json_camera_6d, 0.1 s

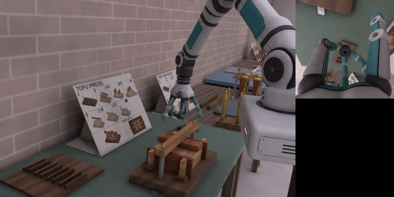R 146 75 1415, -7 96 27, -36 -28 89, 28, tips 0 -22 146, 93 -31 144, 13 19 146, -13 17 145, -90 -29 145. Base. Camera 563, 7 -96 -26
{"arm": {"position": [0.146, 0.075, 1.415], "rotation": [-0.929, 0.034, -0.368, -0.362, -0.278, 0.890], "gripper": 0.028, "thumb": [0.000, -0.022, 0.146], "index": [0.093, -0.031, 0.144], "middle": [0.013, 0.019, 0.146], "ring": [-0.013, 0.017, 0.145], "little": [-0.090, -0.029, 0.145]}, "base": [0.000, 0.000, 0.000]}

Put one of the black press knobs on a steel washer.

{"arm": {"position": [0.138, 0.065, 1.373], "rotation": [-0.777, 0.114, -0.620, -0.626, -0.245, 0.740], "gripper": 0.013, "thumb": [0.000, -0.011, 0.141], "index": [0.093, -0.031, 0.144], "middle": [0.007, 0.008, 0.141], "ring": [-0.008, 0.011, 0.142], "little": [-0.089, -0.029, 0.145]}, "base": [0.000, 0.000, 0.000]}
